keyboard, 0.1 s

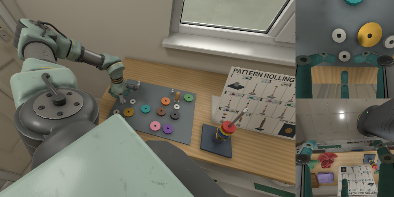R 536 231 -131, 0 100 0, -67 0 74, 142, tips 0 -82 147, 71 41 147, -71 41 147. L -150 653 499, 0 100 0, 26 0 -96, 43, tips 0 30 132, 26 -15 133, -25 -15 132. Base. Head 48 52. Camera 696, 0 79 61, 100 0 0

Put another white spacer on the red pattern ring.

L> f8
